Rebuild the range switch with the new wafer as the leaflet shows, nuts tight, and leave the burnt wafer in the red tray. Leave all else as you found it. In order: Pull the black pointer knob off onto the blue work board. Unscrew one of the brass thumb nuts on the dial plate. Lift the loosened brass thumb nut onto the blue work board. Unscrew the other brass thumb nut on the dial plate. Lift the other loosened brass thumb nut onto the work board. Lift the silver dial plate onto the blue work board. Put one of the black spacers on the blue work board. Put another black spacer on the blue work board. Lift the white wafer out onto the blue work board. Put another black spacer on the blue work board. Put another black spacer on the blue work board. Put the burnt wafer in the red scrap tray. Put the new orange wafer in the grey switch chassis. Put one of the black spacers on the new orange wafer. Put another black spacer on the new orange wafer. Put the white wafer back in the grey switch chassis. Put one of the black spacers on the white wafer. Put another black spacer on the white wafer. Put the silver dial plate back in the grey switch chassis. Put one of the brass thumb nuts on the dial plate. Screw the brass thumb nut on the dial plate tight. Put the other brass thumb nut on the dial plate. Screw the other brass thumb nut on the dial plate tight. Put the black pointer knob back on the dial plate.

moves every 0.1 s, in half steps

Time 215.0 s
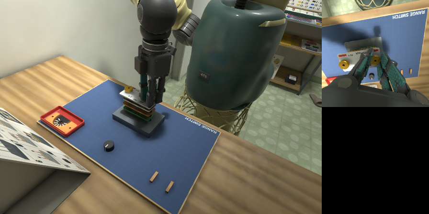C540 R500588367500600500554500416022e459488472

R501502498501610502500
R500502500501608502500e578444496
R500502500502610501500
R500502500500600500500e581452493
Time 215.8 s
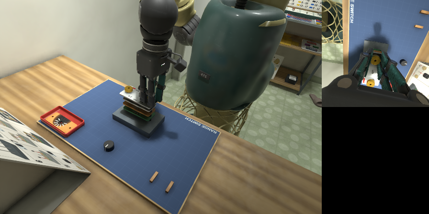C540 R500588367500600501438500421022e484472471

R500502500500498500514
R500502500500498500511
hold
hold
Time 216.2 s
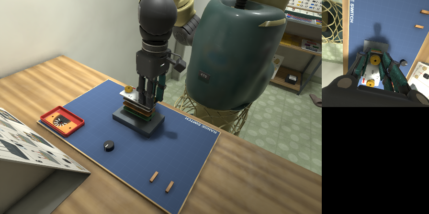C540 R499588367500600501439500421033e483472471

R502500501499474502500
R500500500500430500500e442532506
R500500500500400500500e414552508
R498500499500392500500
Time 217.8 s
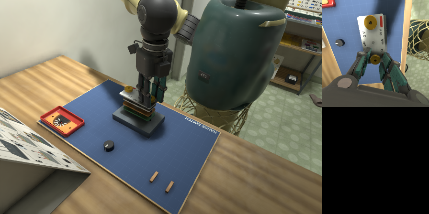C540 R500588367500600500575500566033e438514469

R500502500500392500500e474550488
R500502500500394500500e476546489
R502500501500396500500e481544488
R501500498499396502500e483542489
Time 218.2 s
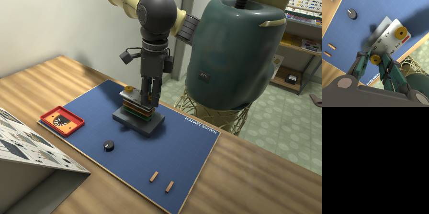C540 R500588367500600500513500599033e433524466

R501500498500396500500
R500500500500396500500e484540489
R502500501500396500500
R500502500500396500500e487540488
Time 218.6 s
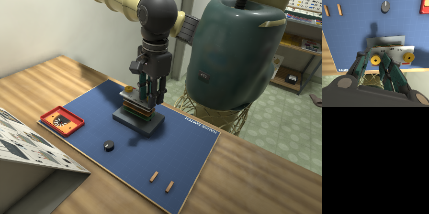C540 R500588367500600500438500579033e429533464

R500500500500396500500e488542486
R500500500500396500500e489540486
R502500499500404500500
R502502499500440500500
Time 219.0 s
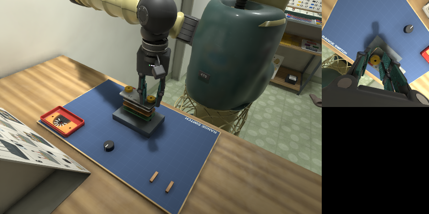C540 R500588367500600501400500503033e427541461

R502500501500480500467
R500500500500498500500e499506498
R500500500e499506498
hold
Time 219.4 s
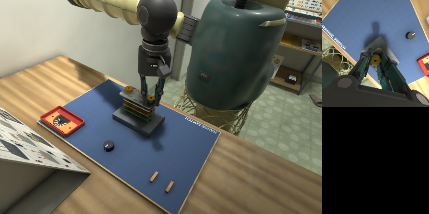C540 R500588367500600501400500494022e427542461

R501500498500508500500
R501500498500544500500e505486504
R501500498500584500500e508472509
R501500498500602500500e509464511
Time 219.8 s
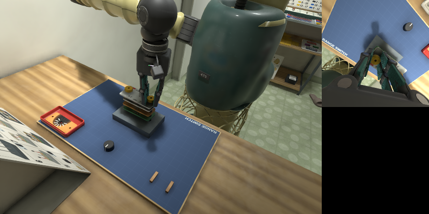C540 R500588367500600501404500526021e428539462

R501500498500604500500e511462512
R500500500500604500500e514462510
R500500500500604500500e514460510
R502500499500606500500e516458511
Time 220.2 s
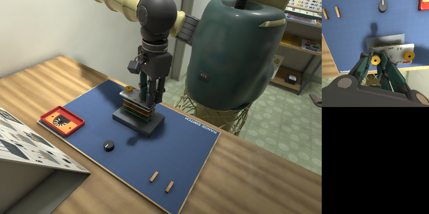C540 R500588367500600500451500587021e430531465

R502500499500604500500e516460509
R502500501500604500500
R502500501500604500500e520456510
R502500501500606500500e521460508
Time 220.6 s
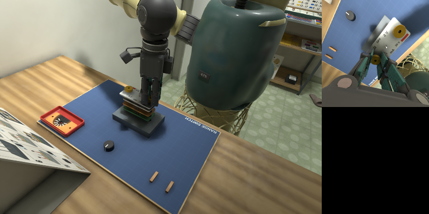C540 R500588367500600500528500596021e434521467

R502500501500608500500
R502500501500610500500e529452509
R502500501502608501500
R502500501502610501500e533450508
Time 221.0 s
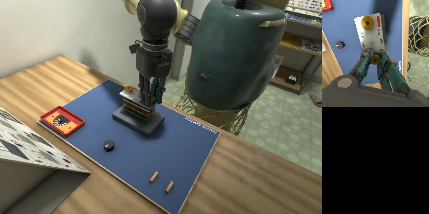C540 R500588367500600500590500543021e440510469

R502500501500608500500
R502500501500610500500e538448507
R502500501502608501500
R502500501502610501500e546446505
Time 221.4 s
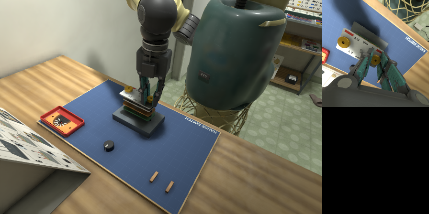C540 R500588367500600500593500462021e448499471

R502500501500608500500
R502500501500608500500e557444505
R502500501502610501500
R502500501502610501500e567444499
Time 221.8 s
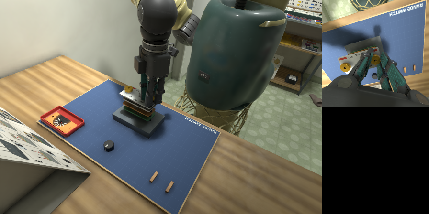C540 R500588367500600500534500406021e461487472

R502500501502608501500
R502502501502610501500e578446496
R502502501501608502500
R502502501502582501500e569460493
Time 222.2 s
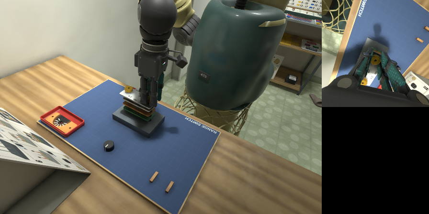C540 R500588367500600500463500407021e477475472

R502502501502540501500
hold
hold
R502500501500498500515
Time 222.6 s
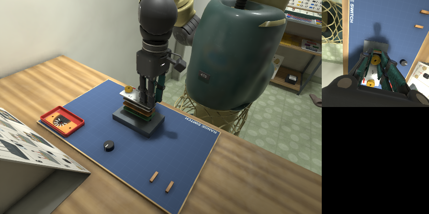C540 R500588367500600500438500421021e482473471

R502500501500498500511
hold
hold
R500500500500492500500
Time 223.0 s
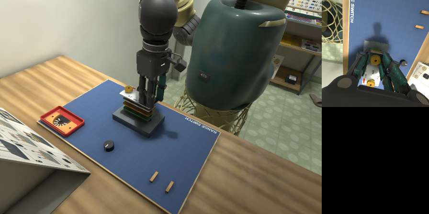C540 R500588367500600500439500421032e482473471

R500500500500454500500e460522503
R500500500500412500500e426544503
R498502499500394500500e416554502
R500500500500392500500e421556499
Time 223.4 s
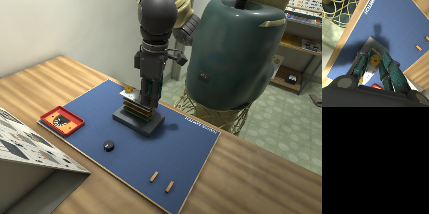C540 R500588367500600500490500400032e469481472

R502498501499392502500e430556498
R500500500499392502500
R500502500500392500500e439560494
R501500498500390500500
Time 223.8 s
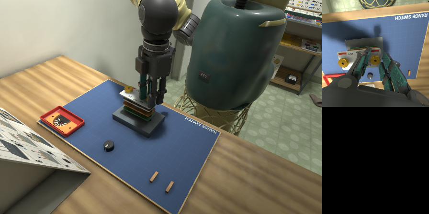C540 R500588367499600500567501426032e454493472

R499500498500392500500e448558493
R502500499500392500500e451560490
R500502500502392501500
R500500500502390501500e461554490
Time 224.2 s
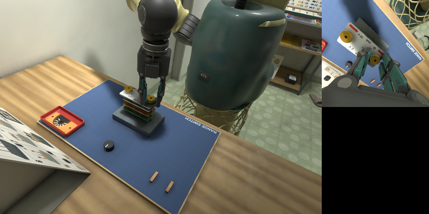C540 R500588367499600500600501500033e444505470

R502500501500392500500
R500502500500392500500e467552490
R500500500500392500500
R501500498500392500500e472550488
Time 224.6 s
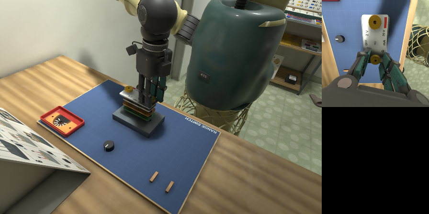C540 R500588367500600500568500574032e437516468

R502500499500392500500
R502502501500394500500e479546487
R500500500500396500500e481546488
R500500500500398500500e486542485
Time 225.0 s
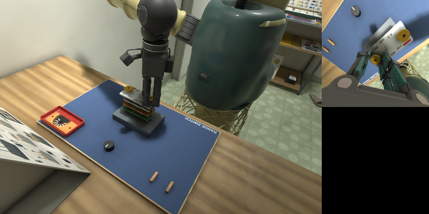C540 R500588367500600500503500600032e432526466

R501500498500398500500e485540487
R502500501500396500500e487540488
R500502500500394500500
R500502500499396502500e489538488
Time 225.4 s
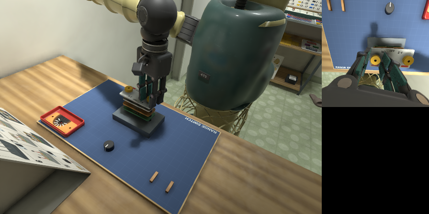C540 R500588367500600501431500572033e429535463

R502500499499396502500
R501500498500398500500e491536487
R500500500500420500500
R500502500500464500500
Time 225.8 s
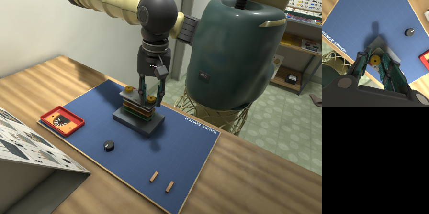C540 R500588366500600500400500503032e427542461

R502500501500492500467
hold
hold
hold
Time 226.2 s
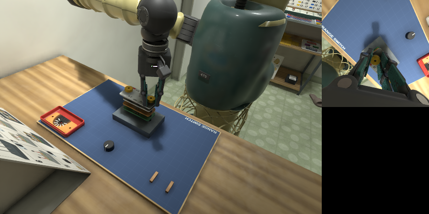C540 R500588367500600500400500494022e427542461

R500498500500524500500e502496499
R500498500500564500500
R500498500500592500500e508470509
R500498500500602500500
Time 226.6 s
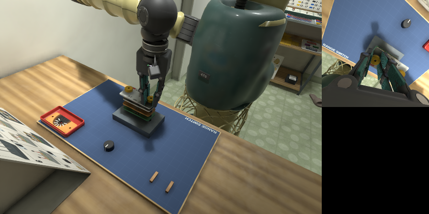C540 R500588367500600500407500535022e427539462

R502498501500602500500e512462510
R502498499500604500500
R502498499500606500500e514462508
R502498499500608500500
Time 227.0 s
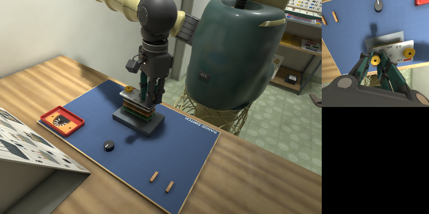C540 R500588367500600500460500592022e430530465

R502498499500608500500e518458510
R502498499500608500500
R501498498500606500500e520456510
R501498498500606500500
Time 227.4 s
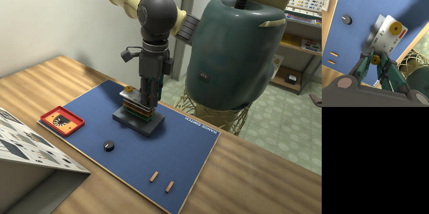C540 R500588367500600500540500592022e434521467

R501498498500606500500e524454509
R501498498500608500500
R501498498500608500500e529452509
R501498498500608500500
